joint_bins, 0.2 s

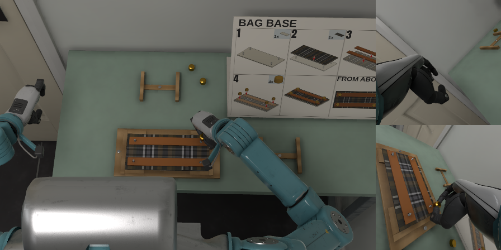R joints 28 37 -39 117 36 -70 13, 449 -144 42, 0 0 -100, 81 58 0, 5, tips 18 32 107, 18 59 109, 6 44 63. L joints 38 70 -56 125 4 -44 72, 504 274 119, 41 -7 -91, -89 16 -42, 19, tips 17 -23 106, 17 -70 108, 6 -43 74. Torso joints 308. Base. Camera -52 -124 1310, 39 2 -92, 3 -100 -1

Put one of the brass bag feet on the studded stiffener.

127 127 127 127 126 129 128 0 128 128 128 128 128 128 128 128 128 128 128 128 128 128 128 128 50 128 128 128 128 128 128 128 128 128 128 128 128 128
